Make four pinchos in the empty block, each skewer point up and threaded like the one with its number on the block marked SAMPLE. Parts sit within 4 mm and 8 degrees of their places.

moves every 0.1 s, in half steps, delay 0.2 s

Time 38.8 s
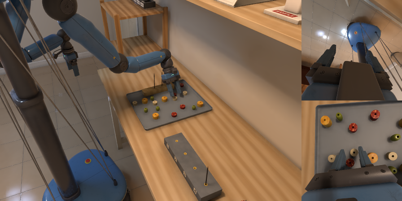C537 R528695522527587458416500446041e455626493 L373674563500600500560500420094e312622511

R498526500500500500483
R498516498
R500508500
hold
hold
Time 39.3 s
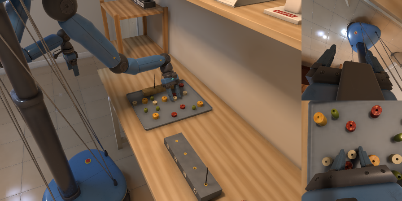C537 R528701521527587458416500446041e456626494 L373674563500600500560500420094e312622511

hold
hold
hold
R500486498
R499468494
R498446482
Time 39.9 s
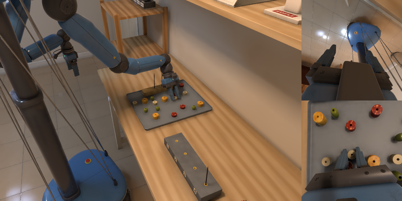C537 R528701521527587458416500446026e456625494 L373674563500600500560500420094e312622511

R499430464
R500428436498498500500
R502432407
R502444391500498500500
R501454383
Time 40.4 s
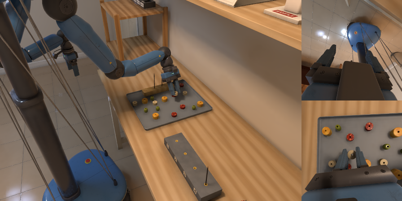C537 R528688515527587459416501446026e450631486 L373674563500600500560500420094e312622511

R499464379
R497468377
R499472377
R499474377
R497476377
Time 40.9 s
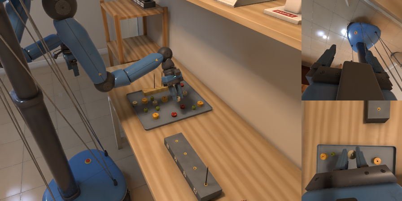C537 R528674481528587459417501445026e441637471 L373674563500600500560500420094e313622511

R497478377
R499478377498500500500
R501480377
R503480377
R504480375
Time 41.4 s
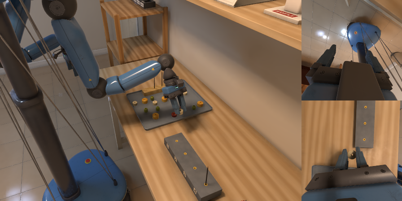C537 R527667447528587459417501445026e435639462 L373674563500600500560500420094e312622511

R505482376498502500500
R509484378498504500500
R514486385
R517490393500502500500
R521496412
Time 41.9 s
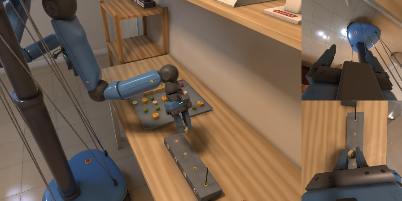C537 R528663416527587459416500446026e439638455 L373674563500600500560500420094e312622511

R523500432498502500500
R517500458
R511500477
R505500491
hold
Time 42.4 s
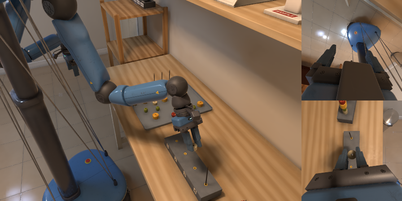C537 R533661392526587458415500447026e449634447 L373674563500600500560500420094e312622511

R500500500
hold
R502500496
R515500478
R528502457
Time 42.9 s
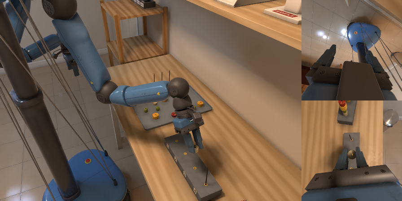C537 R534661390526587458415500447026e449634446 L373674563500600500560500420094e312622511

R535502446
R535504446
R526506457
R515508474
R507510489
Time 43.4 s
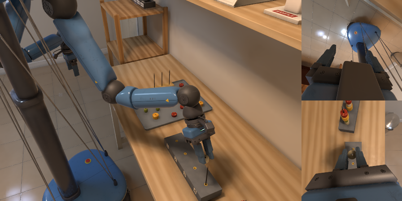C537 R542663378526587458415500447026e457629440 L373674563500600500560500420094e312622511

R502512496
R500516500
R500524500
R502542496
R505558495
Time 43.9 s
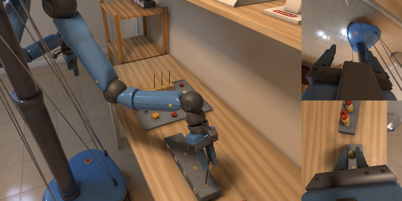C537 R544666375526587458415500447026e459628438 L373674563500600500560500420094e312622511

R504566497
R502566498
R500566500
R498562500500500498513
R498542502
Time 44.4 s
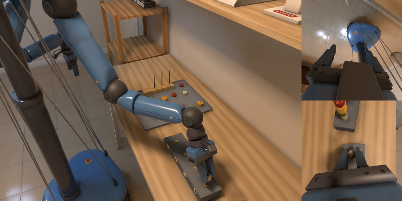C537 R545683374526587458415500447026e459628438 L373674563500600500560500420094e312622511

R500520502500500500500
R500506500
R500500500
hold
hold
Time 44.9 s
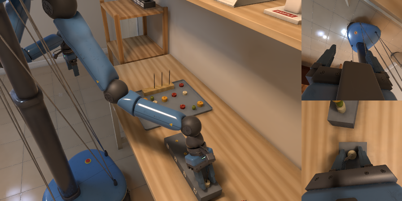C537 R545691374526587458415500447039e460627437 L373674563500600500560500420094e312622511

hold
hold
R493490509
R485478524
R474466549500498500500
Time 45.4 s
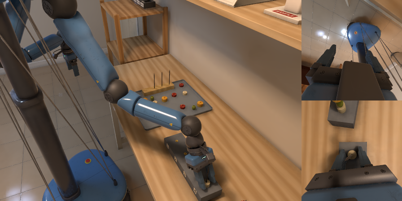C537 R544691374527587458415500447039e460627437 L373674563500600500560500420094e312622511

R465458574500494500500
R455462599500488500500
R452472613500484500497
R451480621500482500500
R452486623500482502500
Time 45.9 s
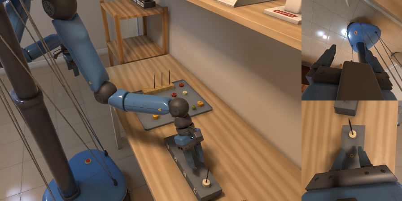C537 R535682394530586459419500442039e447635448 L373674563500600500560500420094e312622511

R454490623500482502500
R454492623502480500500
R454492623502478500500
R454494625500476500500
R456496626500472500500
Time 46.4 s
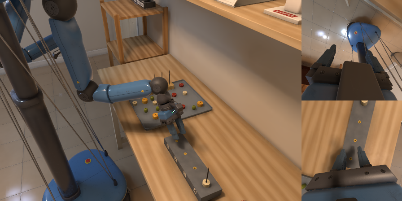C537 R522678427536586465430500428036e425640459 L373674563500600500560500420094e312622511

R456498627502470502500
R458500628502468500500
R460502628502464500500
R460510630502460500500
R462518628502458500500
